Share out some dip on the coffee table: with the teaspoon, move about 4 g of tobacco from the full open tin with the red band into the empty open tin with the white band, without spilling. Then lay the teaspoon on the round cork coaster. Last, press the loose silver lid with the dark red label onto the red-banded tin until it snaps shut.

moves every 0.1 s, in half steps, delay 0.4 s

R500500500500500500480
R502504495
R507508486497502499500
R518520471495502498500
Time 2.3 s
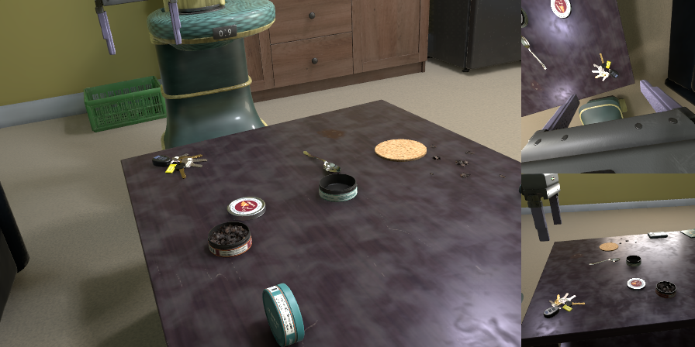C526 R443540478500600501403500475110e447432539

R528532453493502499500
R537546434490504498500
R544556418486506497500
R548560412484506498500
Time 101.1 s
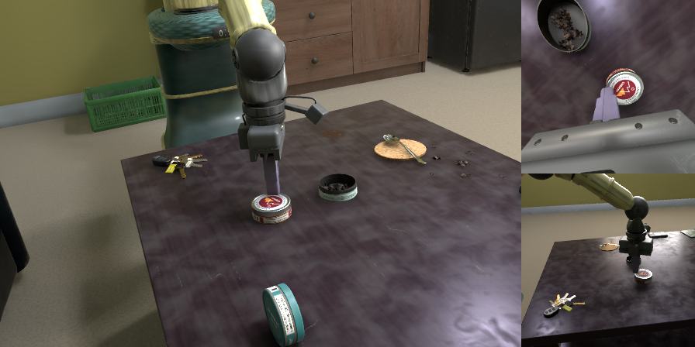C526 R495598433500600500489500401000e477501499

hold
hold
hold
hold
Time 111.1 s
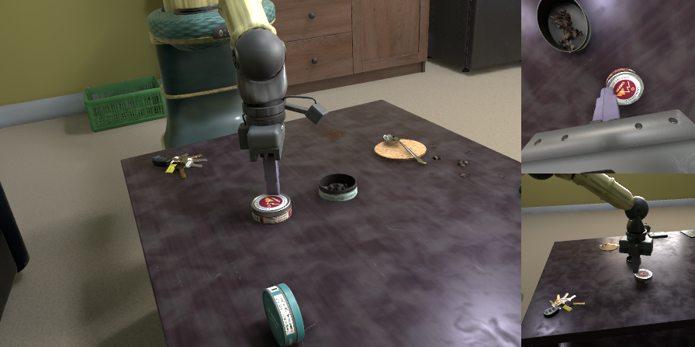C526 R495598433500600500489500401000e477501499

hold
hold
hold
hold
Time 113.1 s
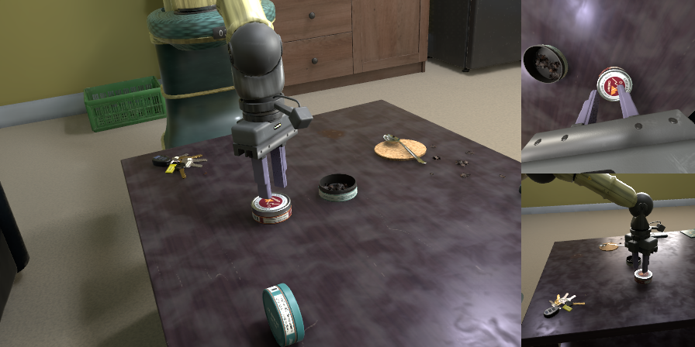C526 R495595428502600499441500419034e478504499

R497504488497556499500
R499514494497532499500
R498518496498512501500
R499520498
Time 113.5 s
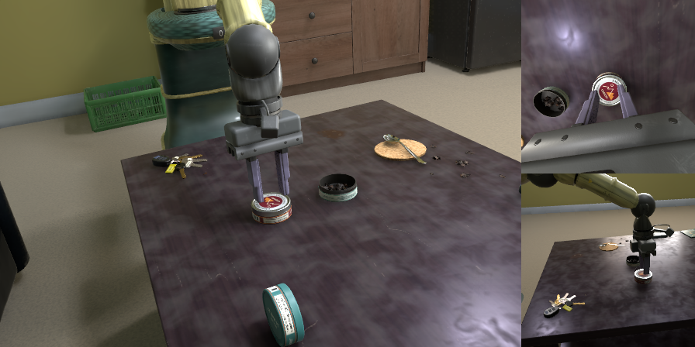C526 R494595424502600494405500468034e479507499

R498520501
R498524501
R498528501
hold
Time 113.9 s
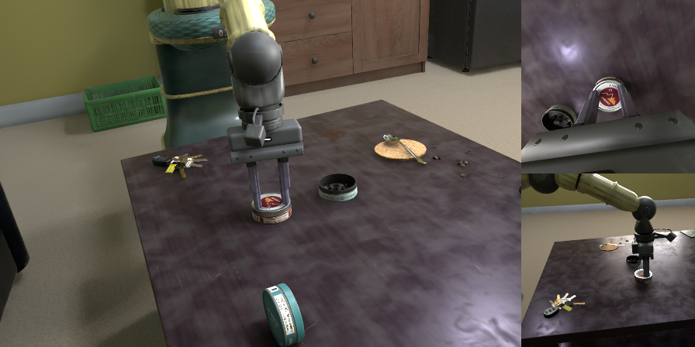C526 R494597423501600493401500488034e480511499

hold
hold
hold
hold
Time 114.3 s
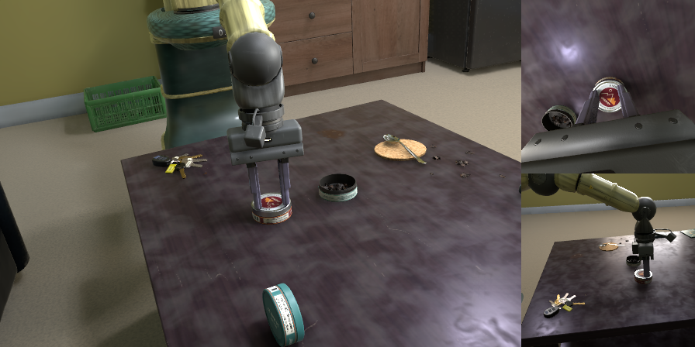C526 R494598423501600493401500488034e480513499

hold
hold
R499528503
hold
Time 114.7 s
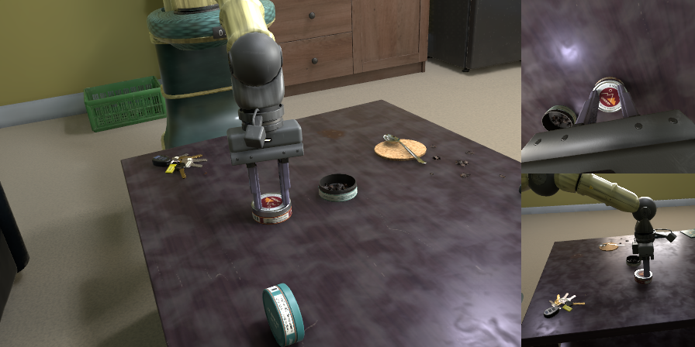C526 R494598422501600493401500488034e480513499

hold
hold
hold
hold
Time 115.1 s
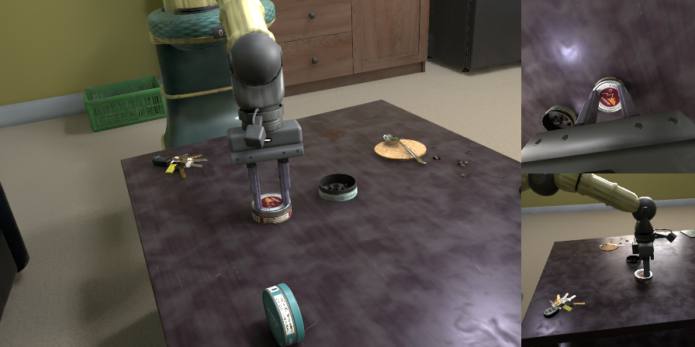C526 R494598422501600493401500489034e480513499

hold
hold
hold
hold
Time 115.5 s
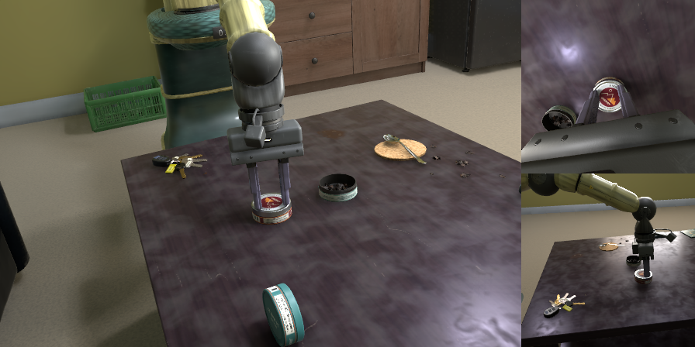C526 R494598422501600493401500489034e480513499

hold
hold
hold
hold
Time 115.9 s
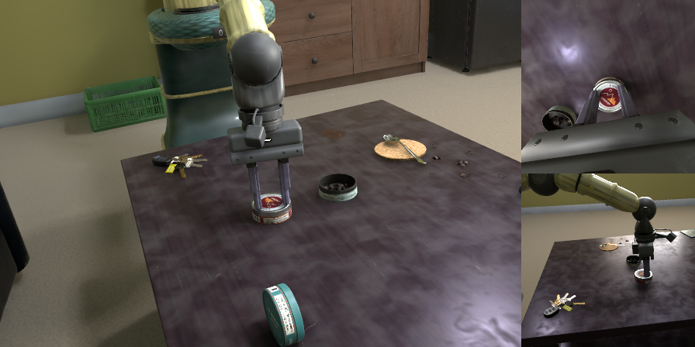C526 R494598422501600493401500489034e480513499

hold
hold
hold
hold
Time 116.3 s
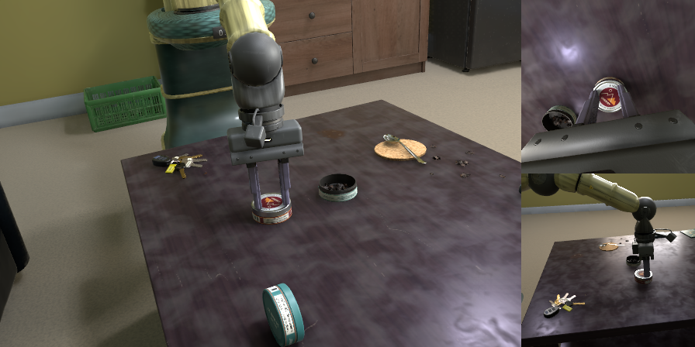C526 R494598422501600493401500489034e480513499

hold
hold
hold
hold
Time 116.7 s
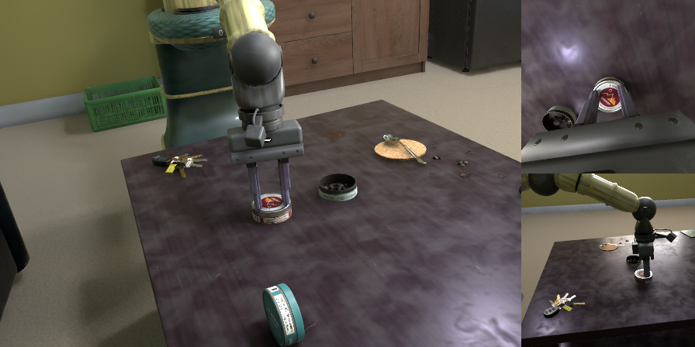C526 R494598422501600493401500489034e480513499

hold
hold
hold
hold
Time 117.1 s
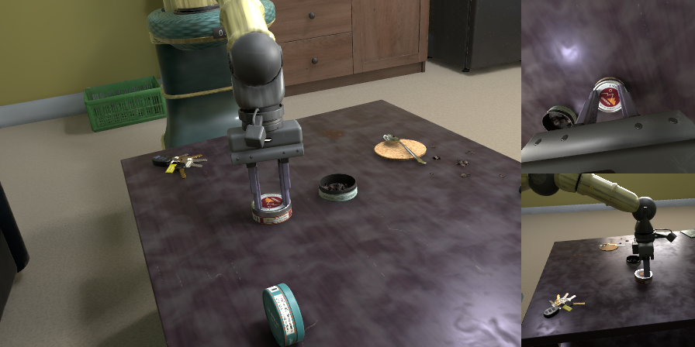C526 R494598422501600493401500489034e480513499

hold
hold
hold
hold
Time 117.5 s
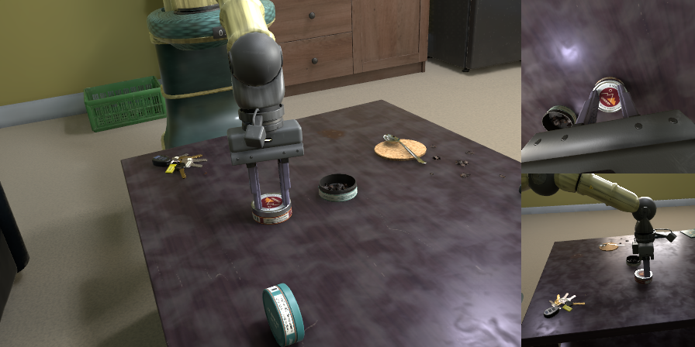C526 R494598422501600493401500489034e480513499

hold
hold
hold
hold
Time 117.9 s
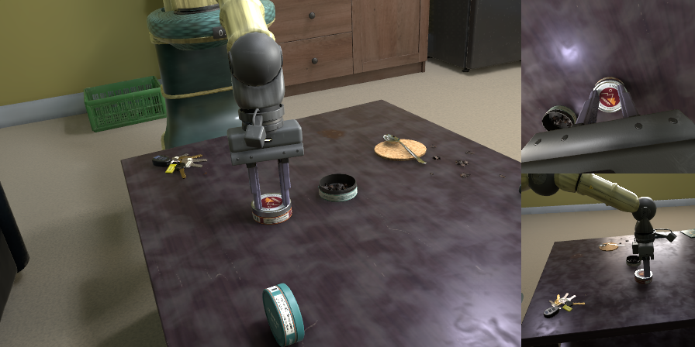C526 R494598422501600493401500489034e480513499

hold
hold
hold
hold
